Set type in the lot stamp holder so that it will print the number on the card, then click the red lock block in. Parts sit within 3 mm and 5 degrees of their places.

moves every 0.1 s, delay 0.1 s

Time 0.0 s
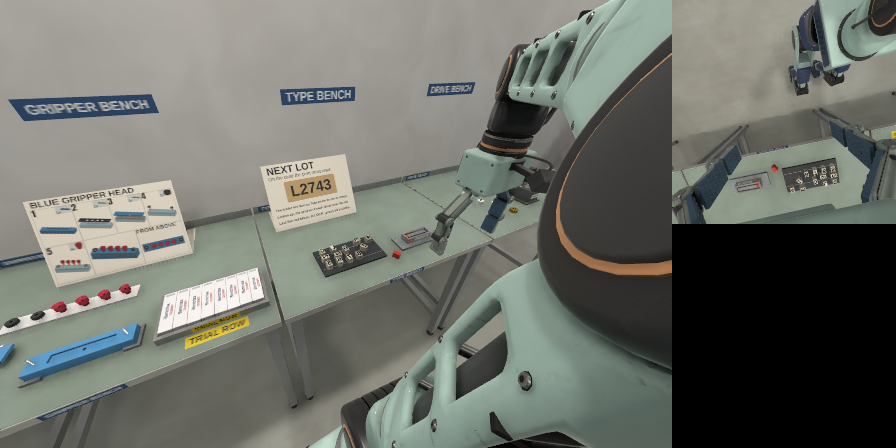C536 R563576339500600499411499455138e527508258

hold
B501498500
B503494500
B505489500
B508483500
B511478500
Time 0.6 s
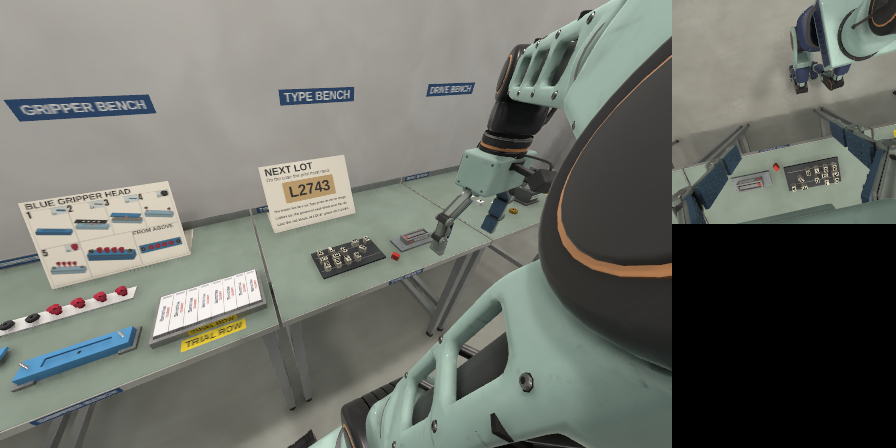C536 R563576339500600500411500455138e526508258

B513473500
B514470500
B515468500
B517465500
B517464500
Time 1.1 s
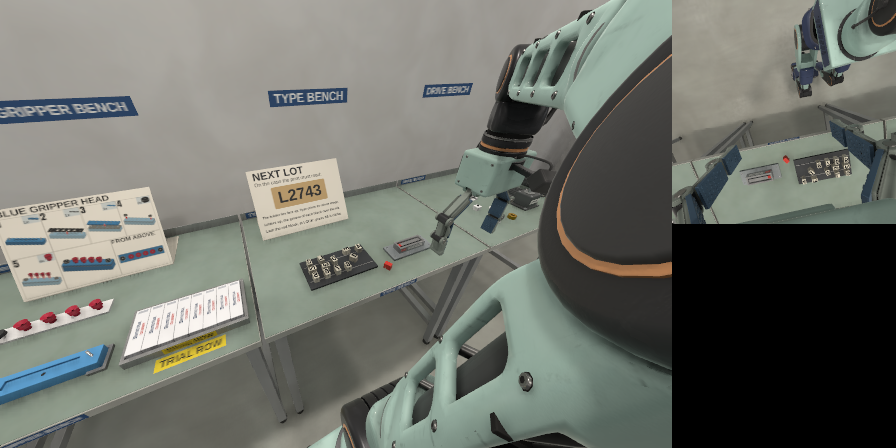C536 R563576339500600500411500455138e526508257

B517464500
B517464500
B516466500
B515470500
B513473500
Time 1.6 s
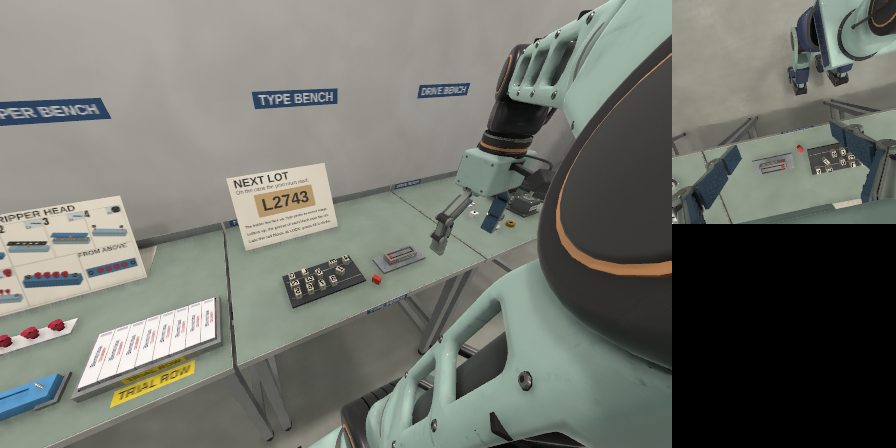C536 R563577339500600499411499455138e526508257

B511478500
B508482500
B506487500
B503493500
hold
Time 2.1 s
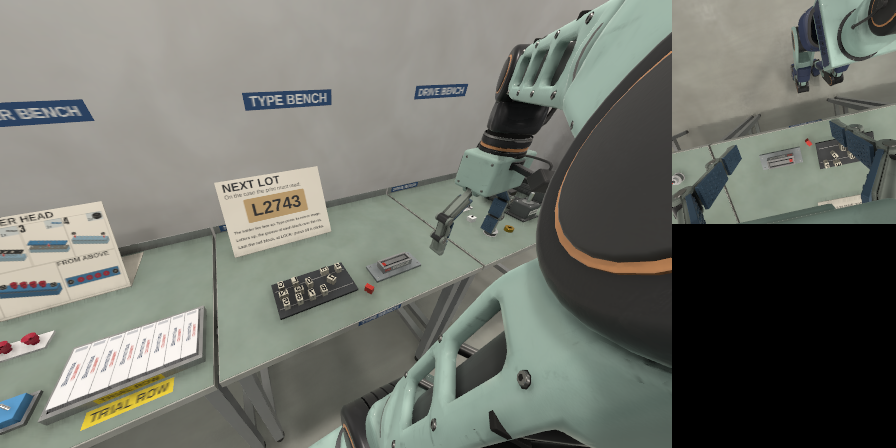C536 R563577339500600499411499455138e526508258

hold
hold
hold
R498501501500500500460
R498501501500500500460
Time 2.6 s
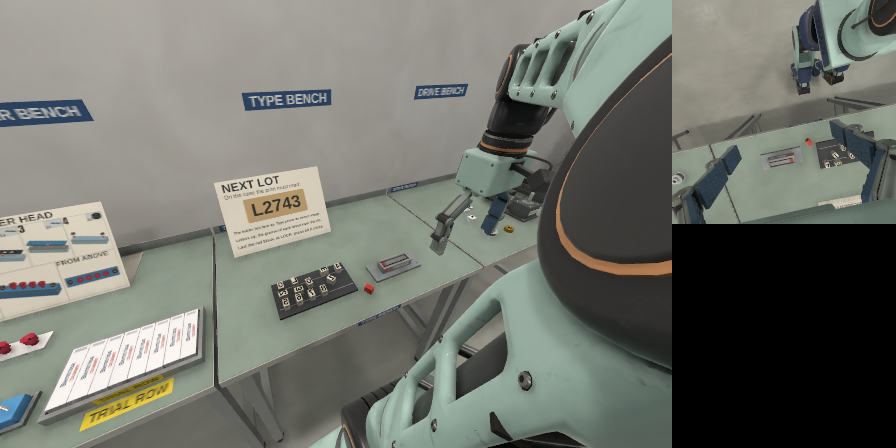C536 R563577339500600499411499455138e527508258

R499501500500500500460
R500500500500500500460
R500500500500500500460
R500500500500500500460
R500500500500500500460
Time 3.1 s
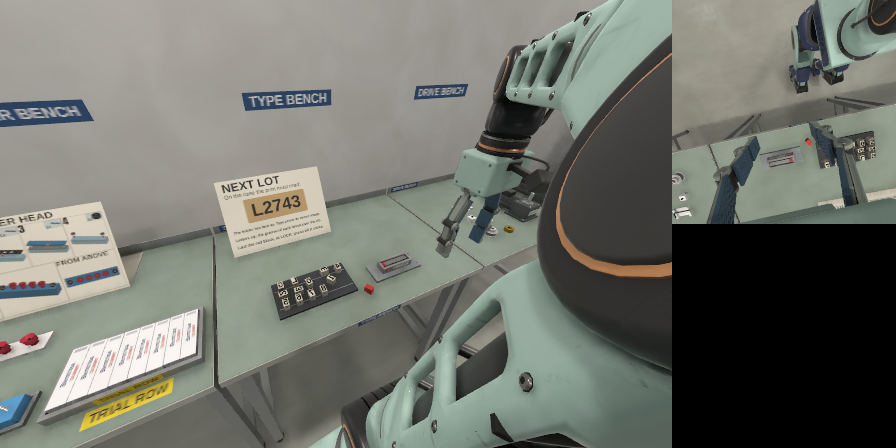C536 R562577339500600499411500455079e527508258

R500500500500500500460
R500500500500500500469
hold
hold
hold
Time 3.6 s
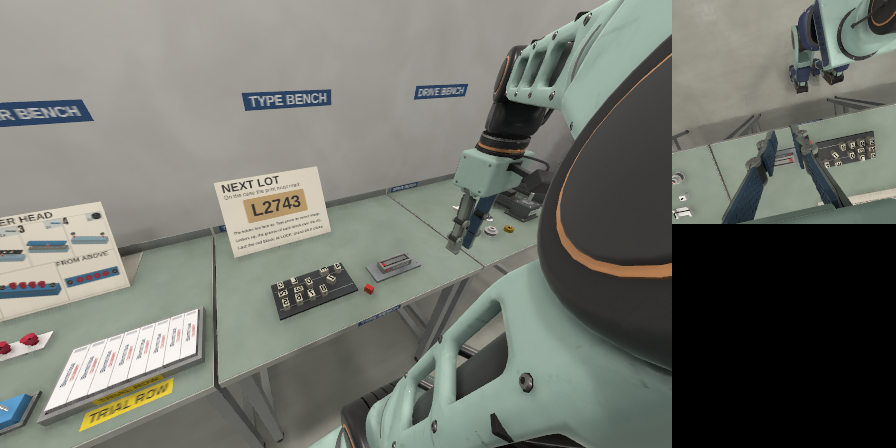C536 R562577339500600499411500455026e527508258

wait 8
R495507508
R488515517
R479523525
R473527528
R467528528
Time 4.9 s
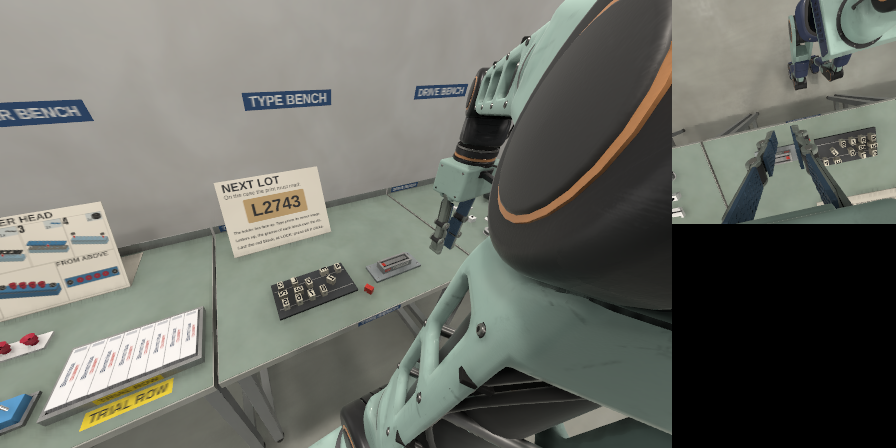C536 R556584347500600499411499455026e525507264

R463527526
R461526522501499500500
R460525520
R458525519
R456524517
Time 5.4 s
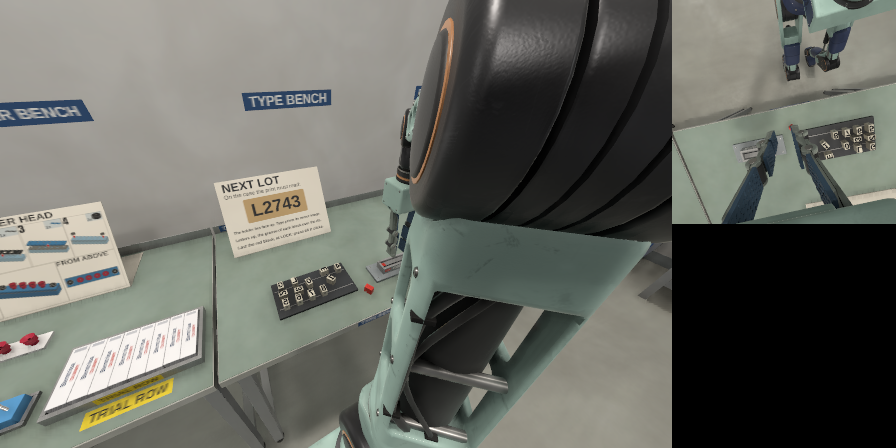C536 R535599359500600499411500454026e519507275

R455523515
R455523514501499501500
R455522514
R455521513
R453521512
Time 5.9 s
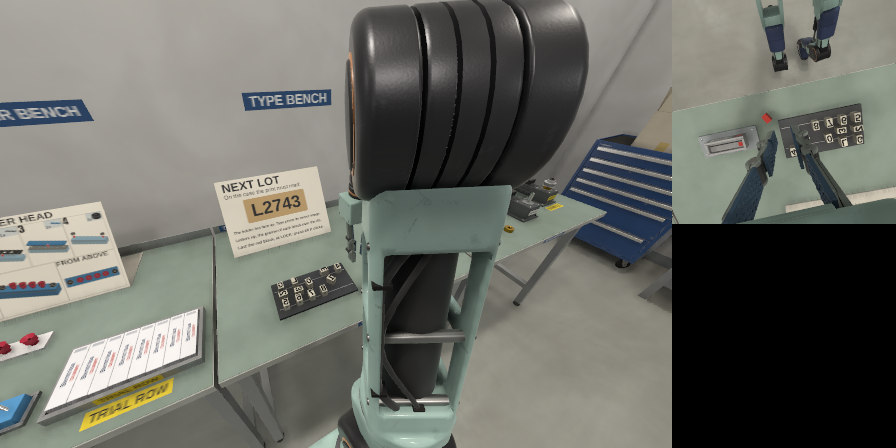C536 R511612367500600499411500454026e511508284

R453521511
R454521511501499501500
R453522511
R453521512
R453522511
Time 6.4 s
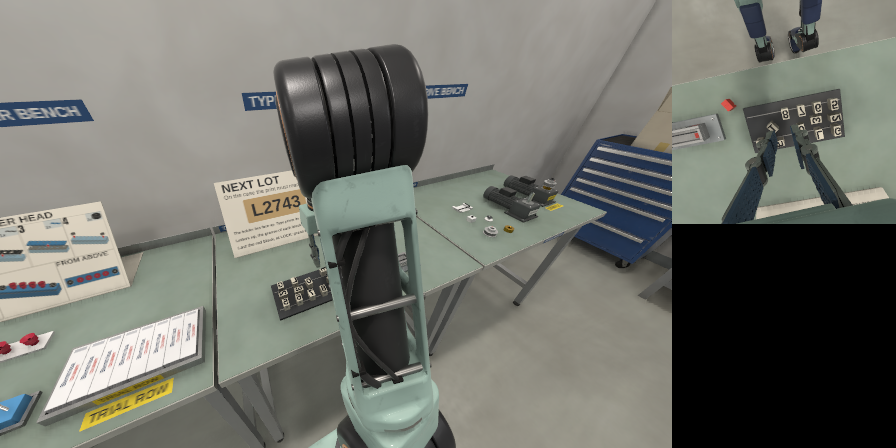C536 R486623373500600499412500453026e500512295

R455522511
R461521510501499500500e474514515
R470519507
R480516504
R489514503
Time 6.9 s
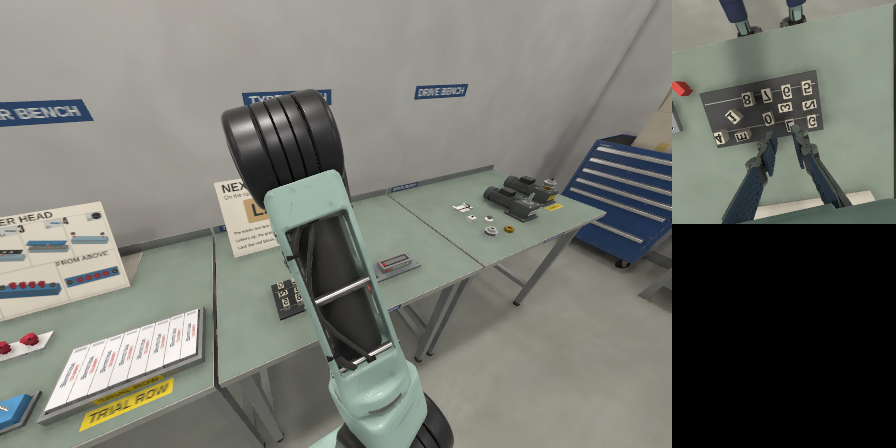C536 R466635378501600500412501452026e487520304

R494513502
R497510501
R500506500
R501503500
hold
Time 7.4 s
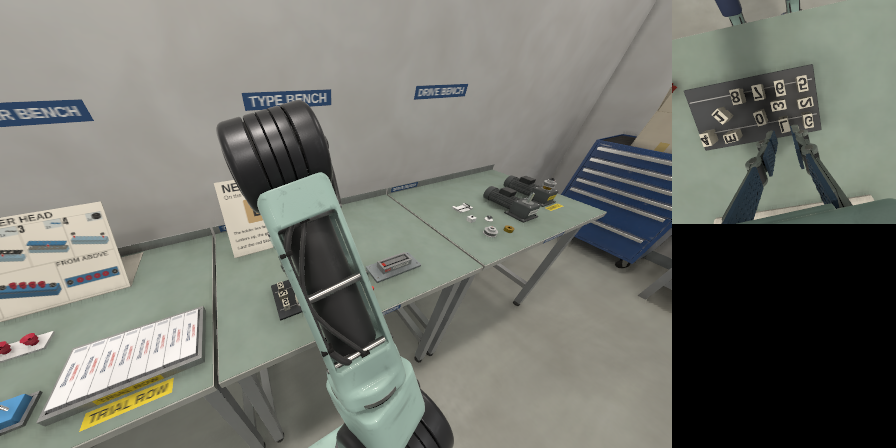C536 R463640378500600500412500452026e484522307

hold
hold
R500506499
R500512498
R500514498
R500514498500501500500
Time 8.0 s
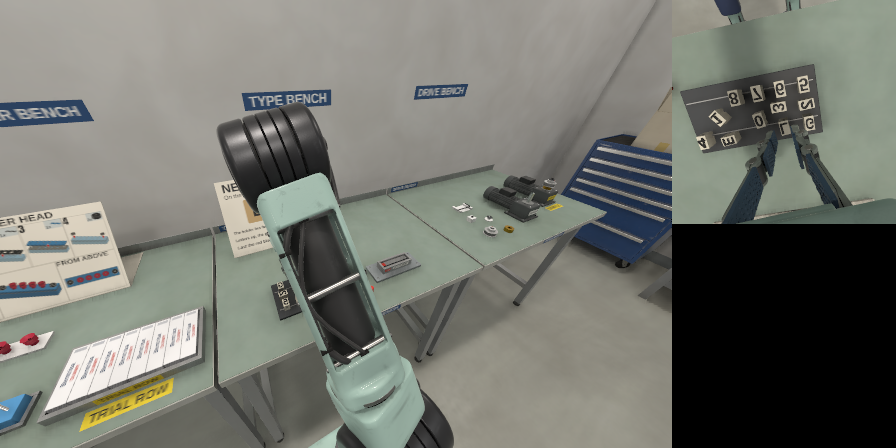C536 R464643378500600500412500452026e483523307

R500514498
R500514499
R500513500
R500511501
R500507500
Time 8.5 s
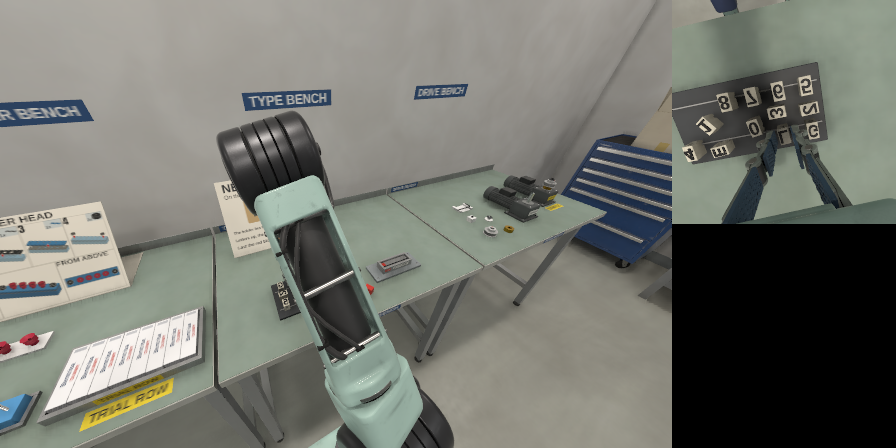C536 R464650377500600500412500453026e481525310

hold
hold
R500500500500500500483
hold
hold
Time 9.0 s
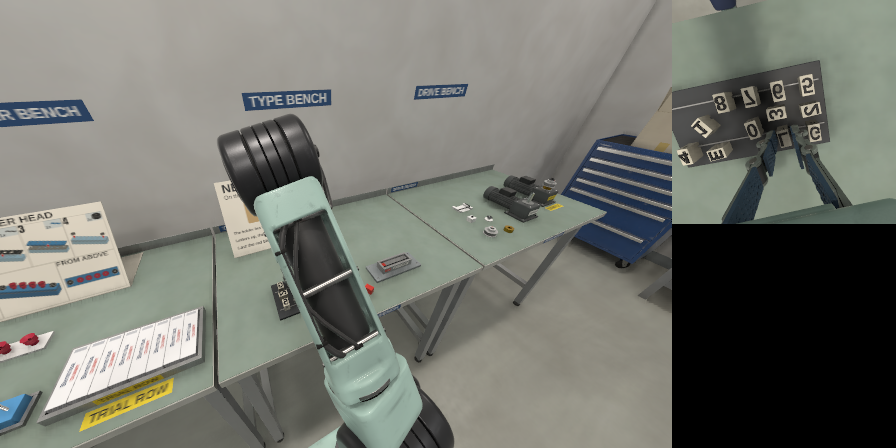C536 R464652377500600500412500453023e481526311

hold
hold
hold
R500487500
R501473500
R507462502
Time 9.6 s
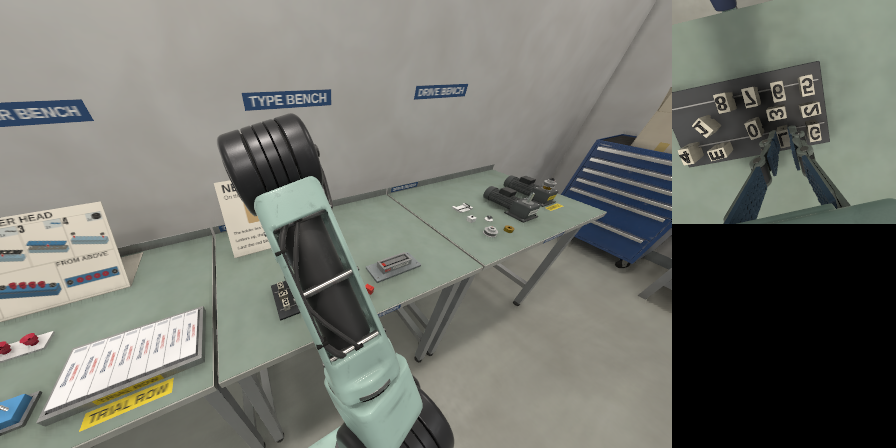C536 R464650377500600500412500453017e482525310

R517461504
R533472508
R545488512500501500500
R552497515
R553499514500501500500
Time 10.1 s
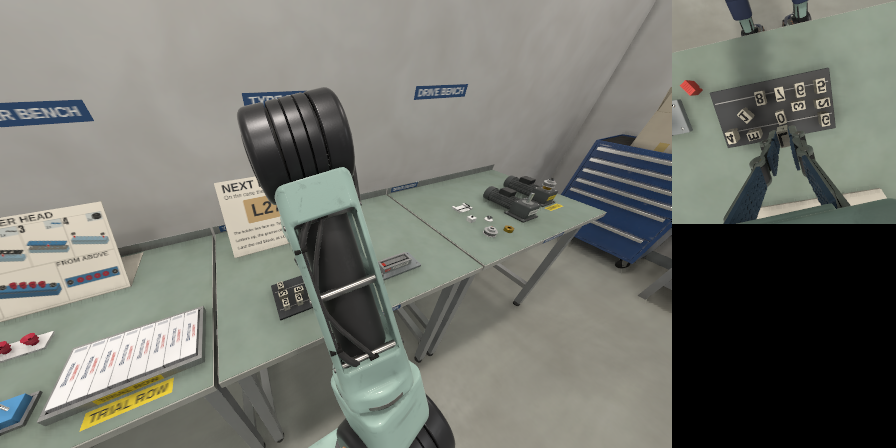C536 R476635381500600500411500454017e490519306

R553499514e512502510
R553499514500501499500
R552499514
R552499514500501499500
R552499514
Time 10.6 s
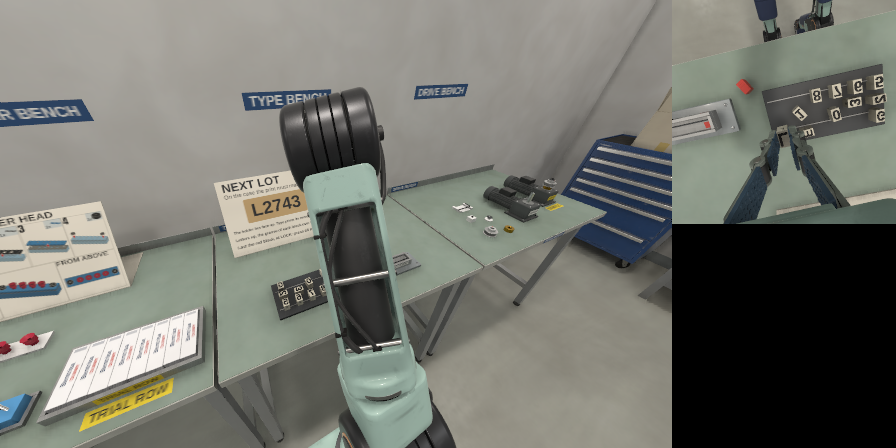C536 R505634388500600500411500455017e498520312

R553498514500501500500
R553498514
R551499514
R552499515501501499500
R553499514
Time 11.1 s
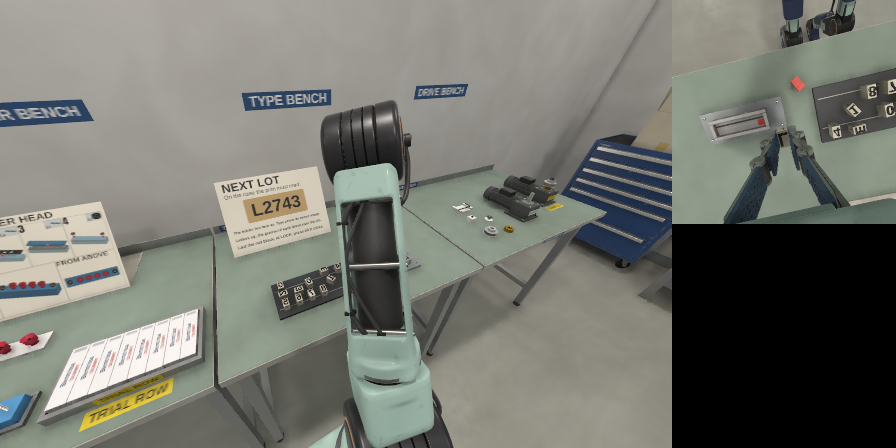C536 R533633396499600499410499456017e508524321

R551499513500501499500
R549500513500501499500
R540504511
R528507508
R517510505
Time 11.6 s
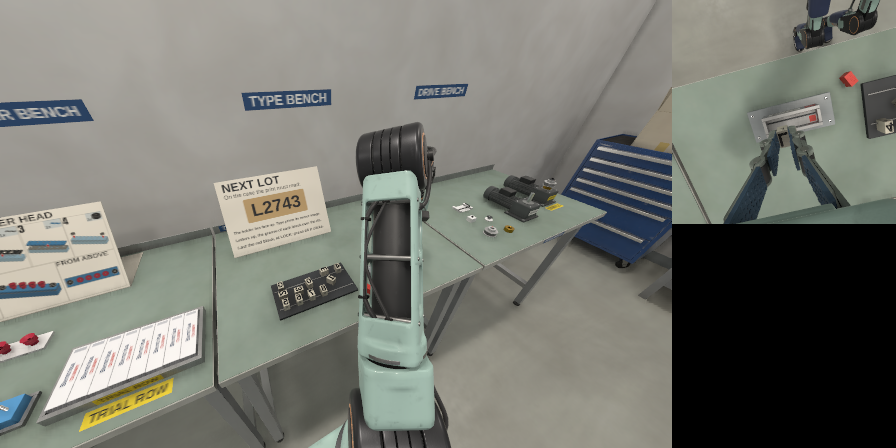C536 R559634403500600499409499458017e520532330

R510511503
R504510501500501500500
R500507500
R500505500
R500503500
